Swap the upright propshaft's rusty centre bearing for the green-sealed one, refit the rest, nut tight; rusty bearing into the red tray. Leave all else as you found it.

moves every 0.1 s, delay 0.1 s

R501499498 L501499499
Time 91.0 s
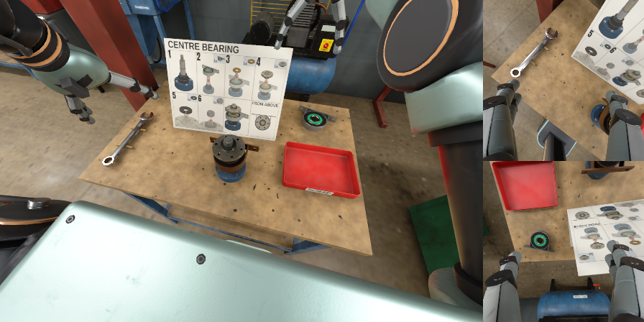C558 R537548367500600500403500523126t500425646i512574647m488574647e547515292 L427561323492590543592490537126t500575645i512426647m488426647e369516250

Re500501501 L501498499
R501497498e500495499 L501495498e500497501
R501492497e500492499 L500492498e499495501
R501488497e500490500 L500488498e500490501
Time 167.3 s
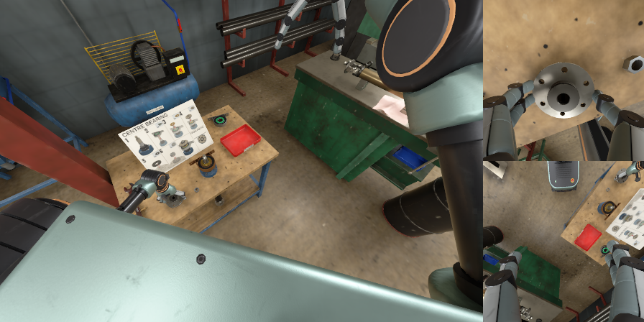C558 R537547366500600500403500523126t500425646i512574647m488574647e547516292 L407707319500600500599500512086t500552646i512449647m488449647e397618246

L501498498t500471497i500524498m500522498
Lt500474499i500518500m500517500
Lt500494503i500505503m500505503
Lt500511503i500490502m500489502
L500498499t500522499i500483500m500483500
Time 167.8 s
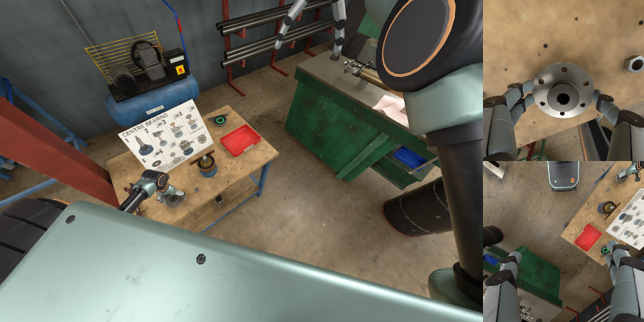C558 R537547366500600500403500523126t500425646i512574647m488574647e547516292 L407707319500600500599500512087t500552647i512448647m488448648e396618246

Li500480498
Lt500511498m500488498
Lt500505499m500492499
Lt500503499m500494499
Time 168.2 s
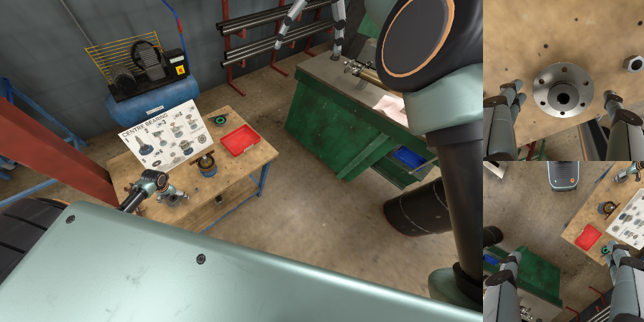C558 R537547367500600500403500523126t500425646i512574647m488574647e547516292 L407707320500600500599500512126t500573646i512429647m488432648e396618246

Lt500497499i500504499m500503499
L501496498t500488500i500511500m500511500
L501492498t500488500i500511500m500511500
L500486499t500490500i500511500m500510500
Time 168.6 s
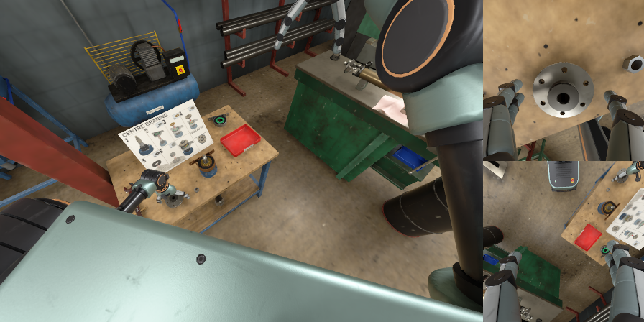C558 R537547367500600500403500523126t500425646i512574647m488574647e547516292 L407707320500600500599500512121t500570646i512432647m488432647e396618246

L501481500t500493499i500511499m500510499
L503476502500498500500t500494499i500511499m500510499
L506473506500497500500t500495500i500512500m500511500
L512471512500494500500t500494500i500513496m500512498
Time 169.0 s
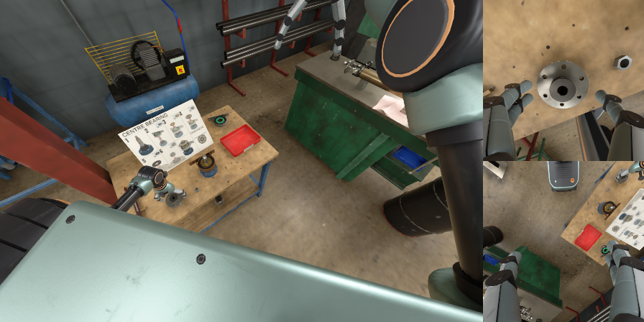C558 R537547367500600500403500523126t500425646i512574647m488574647e547516292 L407699320500600500599500513095t500558646i512446646m488446647e392615246

L517471519500491500500t500493500i500513492m500512494
L522470524499489500500t500492500i500508494m500512490
L525469528499488500500t500491498i500505493m500506493
L526470530500487500500t500491495m500503495
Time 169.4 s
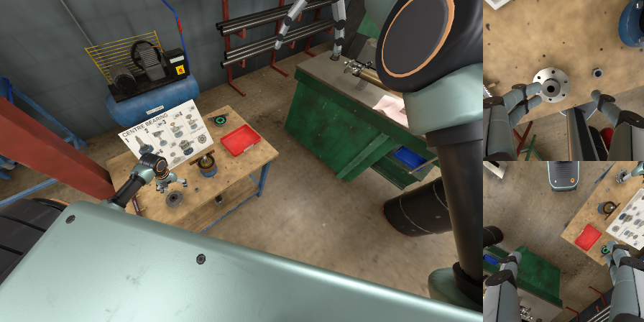C558 R537547367500600500403500523126t500425646i512574647m488574647e547516292 L414687328500600500597500525072t500551646i512462640m488461641e393616252

L526471530500487500500t500491492
L526470530500487500500t500492495i500502498m500502498
L526470529500487500500t500492503i500507499m500507498
L526472528500487501500t500500499i500499500m500499500
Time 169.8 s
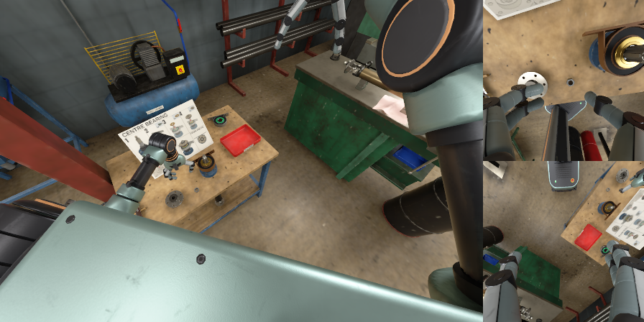C558 R537547366500600500403500523126t500425646i512574647m488574647e547516292 L425675342500600500590500544057t500539639i512465636m488464636e405621265

L527475530501487501500t500499497i500500501m500499500
L526486530500487500500t500495495i500502499m500502499
L527495531500487500500t500500496i500498500m500498500
L525508528500488500500
